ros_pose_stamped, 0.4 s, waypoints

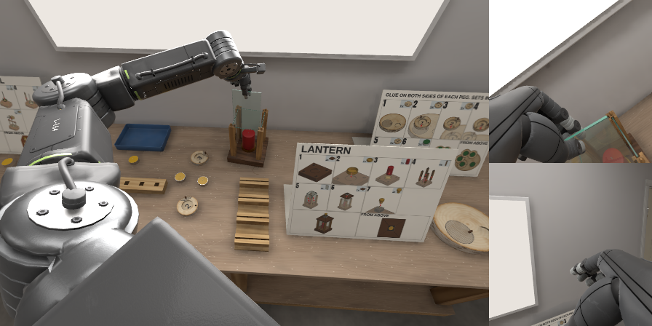R 509 -215 745, 37 69 -62, 92 -19 33, 81, tips 13 -10 103, 18 89 104, 3 89 105, -11 90 102, -24 88 86. L 574 410 312, 15 -10 -98, -84 -54 -7, 0, tips 13 -32 104, 21 -42 106, 5 -44 105, -9 -35 48, -18 -35 44. Base. Head 39 51. Camera 114 48 706, 49 39 -78, 62 -78 0
right_pose: {position: {x: 0.5092, y: -0.2153, z: 0.7453}, orientation: {x: -0.652, y: -0.620, z: -0.413, w: 0.139}}
right_gripper: {position: 0.0806}
right_thumb: {thumb_x: 0.0126, thumb_y: -0.0103, thumb_z: 0.1033}
right_index: {index_x: 0.0177, index_y: 0.0890, index_z: 0.1043}
right_middle: {middle_x: 0.0033, middle_y: 0.0895, middle_z: 0.1053}
right_ring: {ring_x: -0.0105, ring_y: 0.0899, ring_z: 0.1022}
right_little: {little_x: -0.0236, little_y: 0.0879, little_z: 0.0858}
left_pose: {position: {x: 0.5745, y: 0.4103, z: 0.3121}, orientation: {x: 0.872, y: -0.482, z: 0.088, w: 0.009}}
left_gripper: {position: 0.0000}
left_thumb: {thumb_x: 0.0127, thumb_y: -0.0316, thumb_z: 0.1044}
left_index: {index_x: 0.0207, index_y: -0.0425, index_z: 0.1057}
left_middle: {middle_x: 0.0047, middle_y: -0.0441, middle_z: 0.1053}
left_ring: {ring_x: -0.0085, ring_y: -0.0352, ring_z: 0.0482}
left_little: {little_x: -0.0180, little_y: -0.0346, little_z: 0.0439}
base: {forward: 0.0000, left: 0.0000, turn_left: 0.000}
head: {pan: 0.675, tilt: 0.886}

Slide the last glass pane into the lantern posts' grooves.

right_pose: {position: {x: 0.5090, y: -0.2155, z: 0.7453}, orientation: {x: -0.652, y: -0.620, z: -0.413, w: 0.138}}
left_pose: {position: {x: 0.5734, y: 0.4110, z: 0.2233}, orientation: {x: 0.872, y: -0.483, z: 0.085, w: 0.004}}
left_thumb: {thumb_x: 0.0138, thumb_y: -0.0402, thumb_z: 0.1017}
left_index: {index_x: 0.0191, index_y: -0.0375, index_z: 0.1039}
left_middle: {middle_x: 0.0054, middle_y: -0.0404, middle_z: 0.1031}
left_ring: {ring_x: -0.0086, ring_y: -0.0354, ring_z: 0.0479}
left_little: {little_x: -0.0175, little_y: -0.0339, little_z: 0.0445}
base: {forward: 0.0000, left: -0.0002, turn_left: 0.000}
head: {pan: 0.676, tilt: 0.886}
